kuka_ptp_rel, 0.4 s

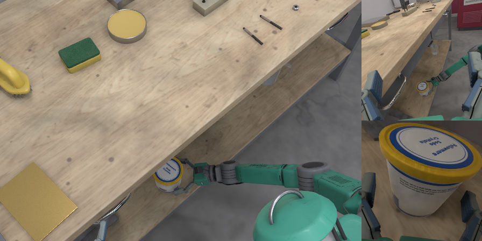R joints 31 22 118 45 0 -26 39, 607 -173 297, 69 66 -31, 69 -73 0, 116. L joints 139 77 63 142 122 15 -10, 367 157 948, 40 -90 -17, -91 -40 0, 116. Torso joints 22. Camera 140 257 1810, 36 -35 -86, -69 -72 1

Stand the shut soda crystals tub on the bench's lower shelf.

R: PTP_REL {A1 -7.97, A2 13.71, A3 2.97, A4 20.59, A5 2.62, A6 5.27, A7 -1.68}
R: GRIP(116.0)
L: PTP_REL {A1 -0.11, A2 0.08, A3 0.07, A4 -0.02, A5 0.14, A6 0.04, A7 -0.19}
